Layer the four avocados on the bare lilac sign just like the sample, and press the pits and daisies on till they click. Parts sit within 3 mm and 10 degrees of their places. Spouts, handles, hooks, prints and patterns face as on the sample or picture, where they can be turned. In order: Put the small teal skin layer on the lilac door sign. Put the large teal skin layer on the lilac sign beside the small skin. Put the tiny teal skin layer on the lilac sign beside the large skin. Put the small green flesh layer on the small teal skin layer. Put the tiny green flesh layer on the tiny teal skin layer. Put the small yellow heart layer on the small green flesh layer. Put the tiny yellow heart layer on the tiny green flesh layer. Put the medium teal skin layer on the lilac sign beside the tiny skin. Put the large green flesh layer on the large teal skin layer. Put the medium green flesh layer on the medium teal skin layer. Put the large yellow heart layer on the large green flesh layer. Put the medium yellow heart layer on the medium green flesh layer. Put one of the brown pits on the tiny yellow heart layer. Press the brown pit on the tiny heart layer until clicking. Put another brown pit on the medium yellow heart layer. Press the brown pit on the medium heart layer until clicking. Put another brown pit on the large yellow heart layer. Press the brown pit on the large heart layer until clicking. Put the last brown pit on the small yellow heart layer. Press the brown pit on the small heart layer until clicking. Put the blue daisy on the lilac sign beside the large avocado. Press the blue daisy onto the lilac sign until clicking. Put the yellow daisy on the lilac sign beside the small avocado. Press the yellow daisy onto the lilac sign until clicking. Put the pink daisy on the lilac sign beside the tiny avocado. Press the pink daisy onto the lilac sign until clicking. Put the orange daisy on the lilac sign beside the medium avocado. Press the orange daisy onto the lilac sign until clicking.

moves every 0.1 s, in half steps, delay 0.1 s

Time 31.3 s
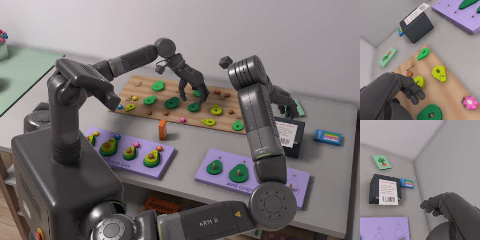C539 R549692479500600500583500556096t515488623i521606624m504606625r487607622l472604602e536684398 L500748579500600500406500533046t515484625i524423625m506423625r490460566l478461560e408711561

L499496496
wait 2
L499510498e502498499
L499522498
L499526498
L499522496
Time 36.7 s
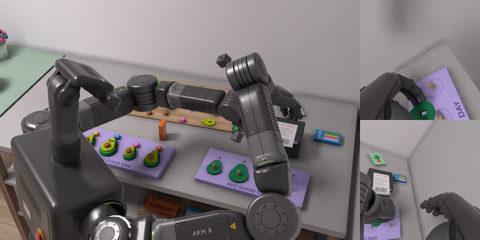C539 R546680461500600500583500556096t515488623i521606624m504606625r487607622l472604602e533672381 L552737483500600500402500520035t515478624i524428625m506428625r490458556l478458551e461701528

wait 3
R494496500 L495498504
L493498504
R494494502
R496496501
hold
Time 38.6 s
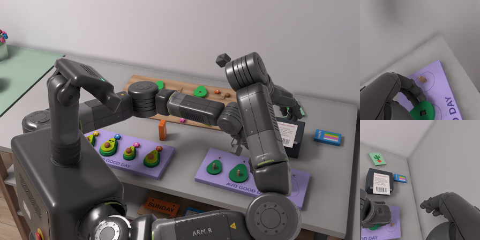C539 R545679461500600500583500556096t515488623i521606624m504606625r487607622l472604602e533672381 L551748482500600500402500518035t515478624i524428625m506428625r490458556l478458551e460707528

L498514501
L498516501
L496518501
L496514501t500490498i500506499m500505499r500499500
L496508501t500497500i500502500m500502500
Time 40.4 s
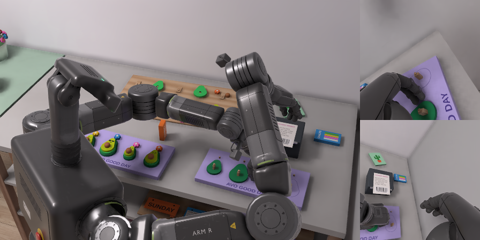C539 R546679461500600500583500556096t515488623i521606624m504606625r487607622l472604602e533672381 L551751482500600500402500518045t515483624i523423626m506423625r490459557l478459552e460710528

L464426541l501502504e474460541
L442440566500504500500r500500502l501502503e451474562
L427466581498506501500r500500502l501501504e433494571
L420486591498506501500r500500502e419506575
L418496592500506500500r500500502e415510568
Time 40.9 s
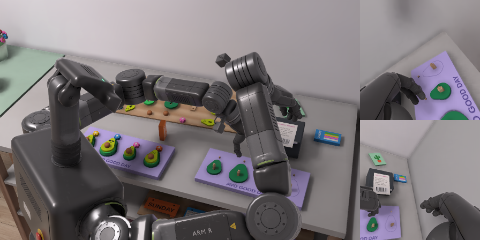C539 R545679462500600500583500556096t515488623i521606624m504606625r487607622l472604602e533672381 L539738496500600500402500521046t515484624i524423626m506423625r490460563l479461558e451703540

L418498592500506500500r500500502e411510560
L419498589501506502500r500500502e409508553
L420500591501506502500e409506546
L420500591501506502500
L418498592498506501500
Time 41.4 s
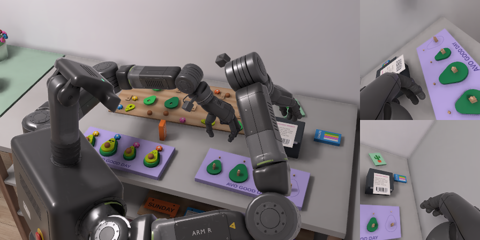C539 R545679462500600500583500556096t515488623i521606624m504606625r487607622l472604602e533672381 L519738520500600500404500526046t515484624i524423626m506423625r490460566l479461559e428705555

L419496589498506501500
L419498589500506500500
L420498591501506502500
L420498591e417494509
L422498591501504502500e423488505
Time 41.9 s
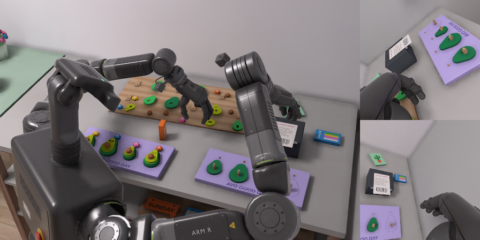C539 R545679462500600500583500556096t515488623i521606624m504606625r487607622l472604602e533672381 L499738543500600500405500531046t515484624i524423626m506423625r490460566l479461559e404707562

L421498589500506500500
L421498589500506500500
L421498589500506500500
L421498589501506502500
L421498589501506502500
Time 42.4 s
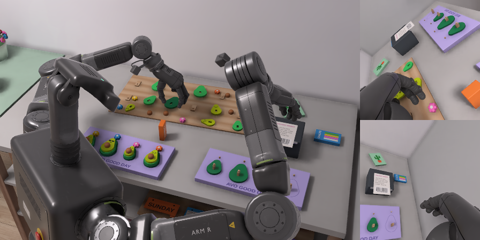C539 R545679462500600500583500556096t515488623i521606624m504606625r487607622l472604602e533672381 L479738566500600500407500536046t515484624i524423626m506423625r490460566l479461559e385706562

L421498589500506500500
L424504584500506500500
L429512578
L446528559502504501500e487498497
L464538541
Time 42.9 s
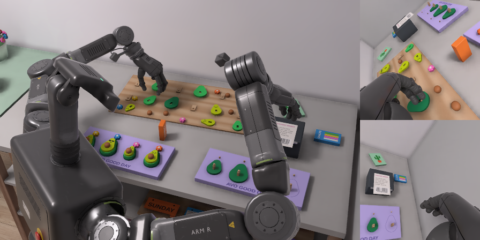C539 R545679462500600500583500556096t515488623i521606624m504606625r487607622l472604602e533672381 L461740588500600499408501539046t515484624i524423626m506423625r490460566l479461559e376705561

L481538520
L491528507
L498514499
hold
L501498496
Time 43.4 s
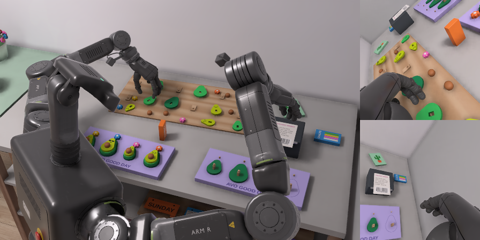C539 R545679462500600500583500556096t515488623i521606624m504606625r487607622l472604602e533672381 L457747593500600500409500540046t515484624i524423626m506423625r490460566l479461559e375706560

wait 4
L503496495
hold
L503496495
hold
hold
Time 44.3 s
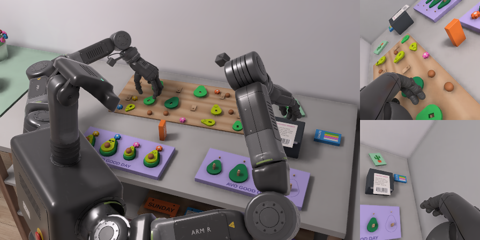C539 R545679462500600500583500556096t515488623i521606624m504606625r487607622l472604602e533672381 L458748592500600500409500540046t515484624i524423626m506423625r490460566l479461559e375706560

hold
L499510498
L499522498
L499528496
L499522496
L499518496
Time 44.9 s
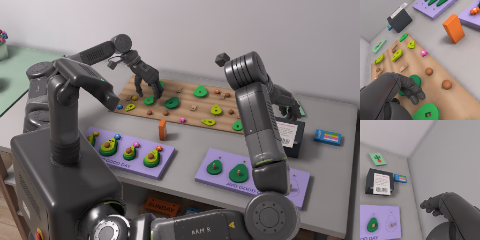C539 R545679462500600500583500556096t515488623i521606624m504606625r487607622l472604602e533672381 L458751592500600500409500540046t515484624i524423626m506423625r490460566l479461559e375707560

L499514498
L499508498
hold
hold
Lt500497500i500503500m500503500
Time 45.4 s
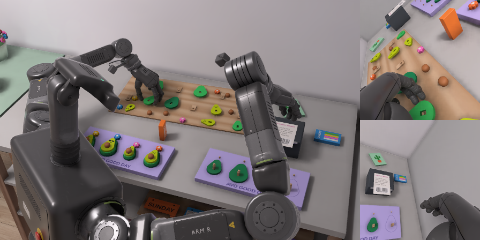C539 R545679462500600500583500556096t515488623i521606624m504606625r487607622l472604602e533672381 L458755592500600500409500540046t515484624i524423626m506423625r490460566l479461559e375708560

Lt500495500i500506500m500505500
Lm500505500
Lt500496500i500506500m500505500
Lt501500500i500501500m500501500
Lt501494499i499503499m500503499r500500499
Lt501488498i499505499m500505498r500500497l500500498
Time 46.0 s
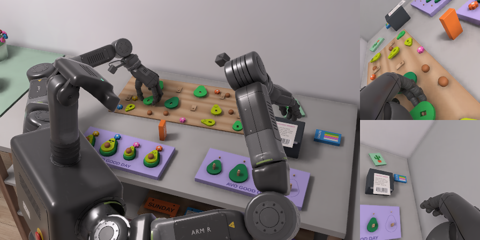C539 R545679462500600500583500556096t515488623i521606624m504606625r487607622l472604602e533672381 L458755592500600500409500540038t515481624i524428626m506428626r490460566l479461559e375708560

Lt501485497i499507498m500506497l501500497
Lm500506498r500500497
Lt500485497i499508498m500507498r500500497l501499497
Lr500500497
Li499508499r500500497l500500498
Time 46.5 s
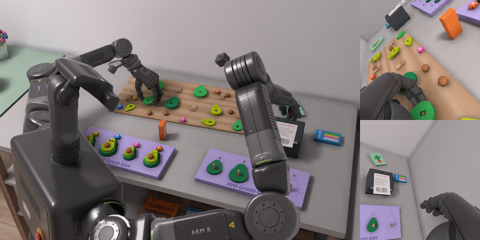C539 R545679462500600500583500556096t515488623i521606624m504606625r487607622l472604602e533672381 L458755592500600500409500540035t515479624i524429625m506428625r490460562l479461556e375708560

Lr500500497l500500498
hold
L499488498r500499498l500499498
L501470498
L506442490500498500500
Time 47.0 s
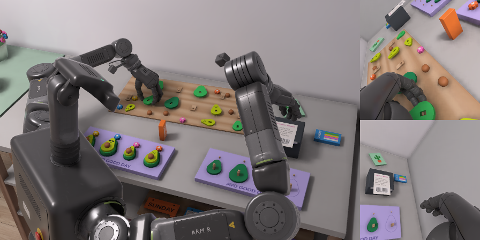C539 R545679462500600500583500556096t515488623i521606624m504606625r487607622l472604602e533672381 L458755592500600500409500540035t515479624i524429626m506428625r491460558l479460553e375708560

L514418475r499499499l500499499
L526418453500496500500
L544438427500494500500e505484503
L555466408500494500500r500499499e507490502
L562484397500494500500e516496504
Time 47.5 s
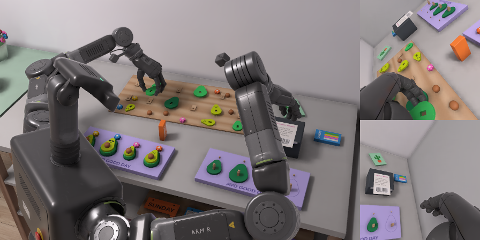C539 R545679462500600500583500556096t515488623i521606624m504606625r487607622l472604602e533672381 L463739584500600500407500538035t515479624i524429626m506428625r490458557l478459551e375705560

L562494397500492500500
L562498397500492500500
L562498395499492498500
L562498395499492498500
L562498395500492500500
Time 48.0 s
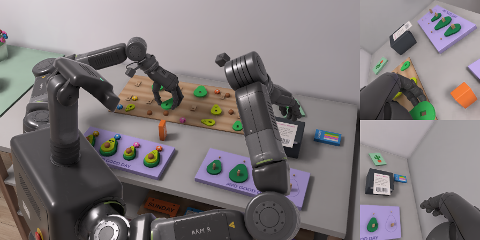C539 R545679462500600500583500556096t515488623i521606624m504606625r487607622l472604602e533672381 L479737558500600501405500532035t515479624i524429626m506428625r490458556l478459551e382705562

L564498397500492500500e570500505
L562498397500492500500
L562496397499492498500
L562496397499492498500
L562498397500492500500
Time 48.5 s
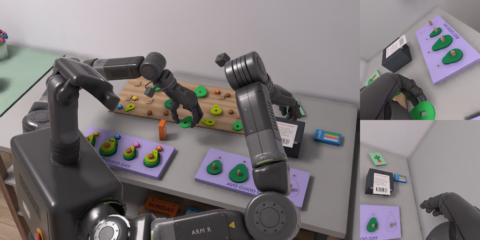C539 R545679462500600500583500556096t515488623i521606624m504606625r487607622l472604602e533672381 L494737532500600500403500525035t515479624i524429626m506428625r490458556l478459551e399706562

L559498400500492500500e599496483
L558498403500492500500e595494477
L551498415499492498500e584496474
L542496428499494498500
L531498448500496500500
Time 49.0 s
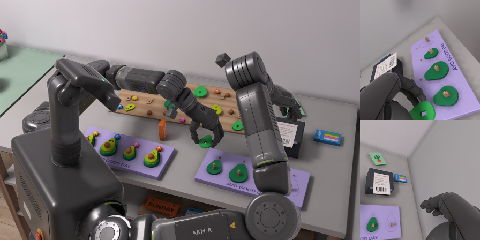C539 R545679462500600500583500556096t515488623i521606624m504606625r487607622l472604602e533672381 L510737508500600500402500519035t515479624i524429626m506428625r490458556l478459551e423705557

L521498463500496500500
L511498478
L504496491
hold
hold
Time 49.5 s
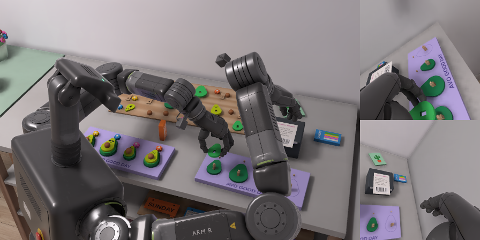C539 R545679462500600500583500556096t515488623i521606624m504606625r487607622l472604602e533672381 L515737499500600500401500516035t515479624i524429626m506428625r490458556l478459551e432705553

hold
hold
hold
L496500501
L495500504
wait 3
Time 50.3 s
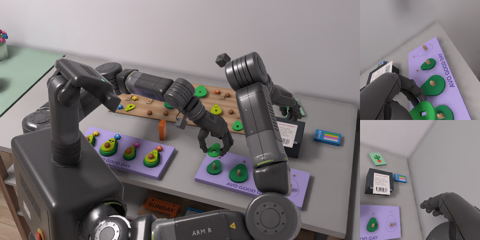C539 R545679462500600500583500556096t515488623i521606624m504606625r487607622l472604602e533672381 L514737500500600500401500516035t515479624i524429626m506428625r490458556l478459551e431705553

L498514494
L499530490
L499540488
L497536490
L496528495
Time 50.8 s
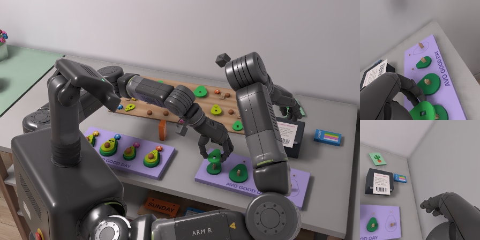C539 R545679462500600500583500556096t515488623i521606624m504606625r487607622l472604602e533672381 L515743498500600500401500516035t515479624i524429626m506428625r490458556l478459551e432708553

L497520497
L498512499
L498510501
L498510501
L498512501
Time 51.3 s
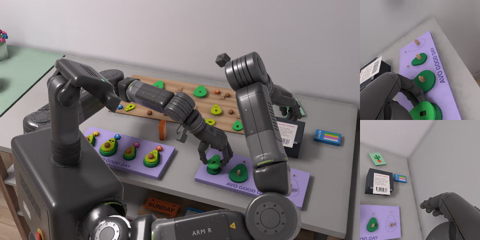C539 R545679462500600500583500556096t515488623i521606624m504606625r487607622l472604602e533672381 L514748497500600500401500516035t515479624i524429626m506428625r490458556l478459551e431711553

L498514501
L498516501t501489498i499506499m500505499
L498510499t500496500i500502500m500502500
Lt500501500i500499500m500499500
L498500499t500501500i500499500
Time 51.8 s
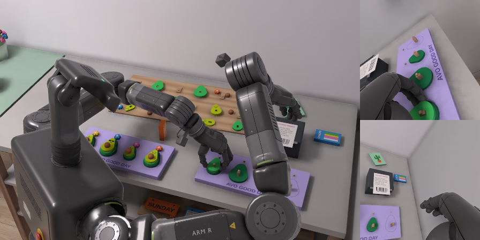C539 R545679462500600500583500556096t515488623i521606624m504606625r487607622l472604602e533672381 L514751497500600500401500516037t514480624i524429626m506428625r490458556l478459551e431713552

Lt500502500i500498500m500498500
Lt500502500i500498500m500497500
Lt500503500i500496500m500496500
Lt500502500m500498500
Li500497500m500499500r500502503l500501503
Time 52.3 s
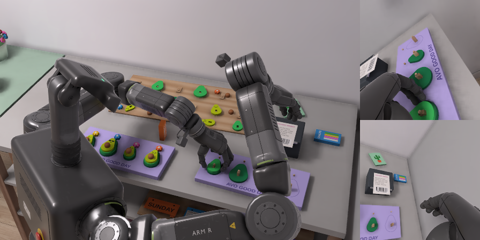C539 R545679462500600500583500556096t515488623i521606624m504606625r487607622l472604602e533672381 L514752497500600500401500516044t514483624i524425626m506424625r490458556l478459551e431714552

Lr500502506
Lm500499500r500500505l501503504
Lr500500503l501501505
Lr500500502
Lr500500502
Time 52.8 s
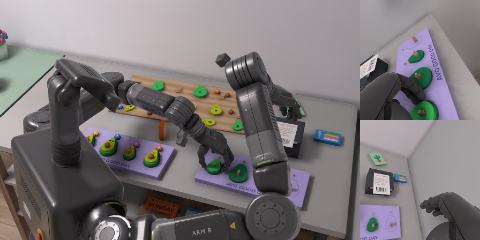C539 R545679462500600500583500556096t515488623i521606624m504606625r487607622l472604602e533672381 L514752497500600500401500516046t514484624i524423626m506423625r490459562l479461557e431713552

Lr500500502l500500502
Lr500500502
L498490501r500500502
L498476501
L498460501r500501501e505474503
L498450499
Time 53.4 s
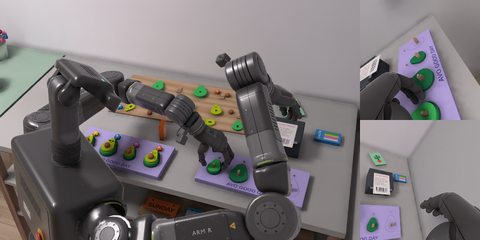C539 R545679462500600500583500556096t515488623i521606624m504606625r487607622l472604602e533672381 L514749497500600500401500516046t514484624i524423626m506423625r490459565l479461560e431713553

L498452501
L498462499
L498476501
L498488501
hold
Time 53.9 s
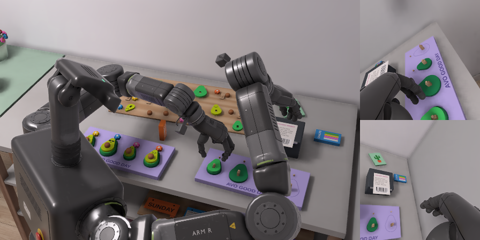C539 R545679462500600500583500556096t515488623i521606624m504606625r487607622l472604602e533672381 L514740497500600500401500516046t514484624i524423626m506423625r490460566l479461560e432707553

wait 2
Lt501503501i499496501m499505498
L498498499t500511501i496487501m499520487
Lt500521500i495480500m499528472
Lt500524498i494477497m500527458
Li495485497m501514465
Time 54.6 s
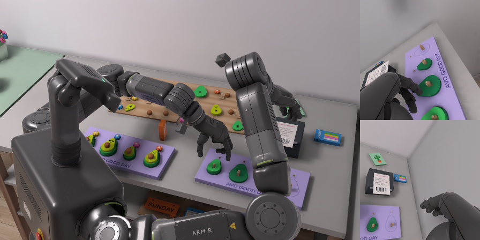C539 R545679462500600500583500556096t515488623i521606624m504606625r487607622l472604602e533672381 L514740497500600500401500516057t515499625i520406627m505448604r490460566l479461560e432707553

Lm501505479
Li498498499
Lt500501500m500500497
L501498502t500494501i499502501
L506498515500498500500t500489501i499507501
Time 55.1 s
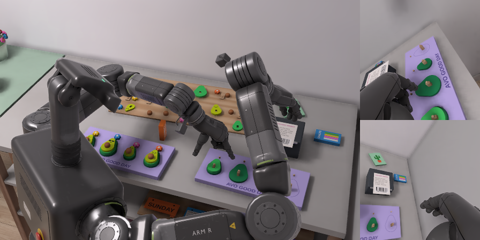C539 R545679462500600500583500556096t515488623i521606624m504606625r487607622l472604602e533672381 L514740497500600500401500516071t515512623i515396624m506457575r490460566l479461560e432707553

L514498534500496500500t500486501i500512501
L523498560500492500500i500513498
L531498581500492500500i500512492
L537498595500490500500t500498497i500512484
L541498601499490498500t500495493i501511485e494494502
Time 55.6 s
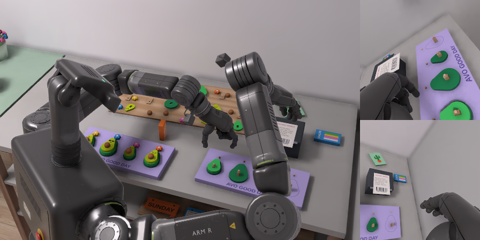C539 R545679462500600500583500556096t515488623i521606624m504606625r487607622l472604602e533672381 L520740511499600500401499511046t515497625i515415620m506456574r490460566l479461560e431707554

L543498602499490498500t501489485i500503492
L543496602501490498500t501490484i501502497
L541500601502488499500t500493492i500500499
L543504600502488499500t499500503i501505498m500500499r500499499l500500499
L538520591500490500500t500498498i500501500m501500500r500499500l501500500
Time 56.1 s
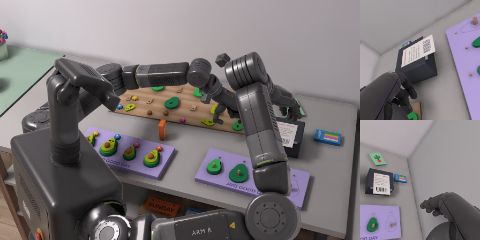C539 R545679462500600500583500556096t515488623i521606624m504606625r487607622l472604602e533672381 L532740536500600500400500502029t516484609i516423608m506456574r490460566l479461560e431706553

L531536574500492500500t500498497i500502499m500500499
L518550549t500501496i500498500m500500501r500500501l500500501
L510550526501498498500t499502501i500500499
L503542510t501500499i500499501
L501528502e500510500
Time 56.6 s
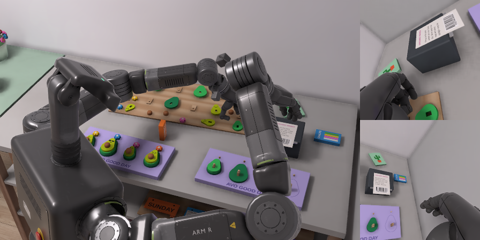C539 R545679462500600500583500556096t515488623i521606624m504606625r487607622l472604602e533672381 L538751551500600499400499497029t515485609i516424607m506456575r490460566l479461560e436710550

L498514499t501499498
hold
hold
hold
hold
L502508499500512500500
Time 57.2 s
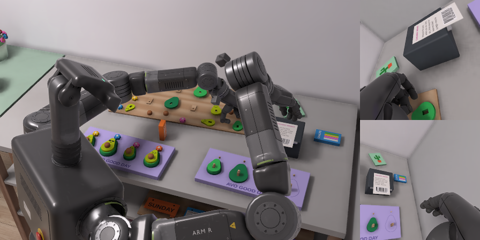C539 R545679462500600500583500556096t515488623i521606624m504606625r487607622l472604602e533672381 L538754551500600500400500497028t517483607i516424608m506456575r490460566l479461560e436711550

L504516501500524500500
L504522499500526500500
L502520499500520500500
L499518498
L498514499
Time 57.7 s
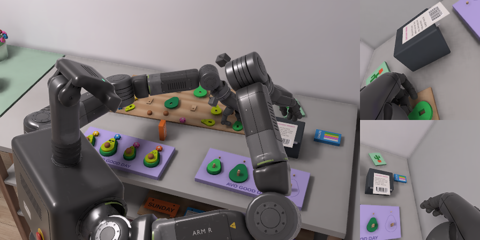C539 R545679462500600500583500556096t515488623i521606624m504606625r487607622l472604602e533672381 L539758551500600500401500512028t517483607i516424608m506456575r490460566l479461560e438714548

L498508499
hold
hold
Lt500497500i500503500
Lt500495500i500505500
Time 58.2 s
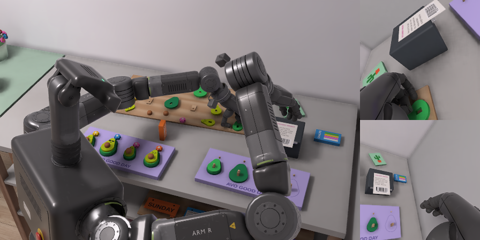C539 R545679462500600500583500556096t515488623i521606624m504606625r487607622l472604602e533672381 L539760551500600500401500514028t517483607i516424607m506456575r490460566l479461560e438715548

Lt500495500
Li500505500
Lt500498500i500505500
Li501505500
Lt500502500i500501500m500500499l500500499
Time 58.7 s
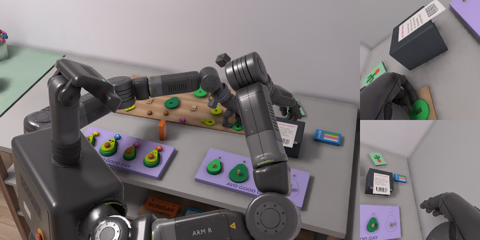C539 R545679462500600500583500556096t515488623i521606624m504606625r487607622l472604602e533672381 L539760551500600500401500513020t516478607i517429607m506456575r490460566l479461560e438715548

Lt500499499i500502499m500500498r500500498l500500498
Lt500496498i500504498m500500497r500500497l501500497
Lm500500497
Lt501494499i501506499m500500497r500500497l501499497
Lm500500497r500500497
Li501506499m500500497l500500498
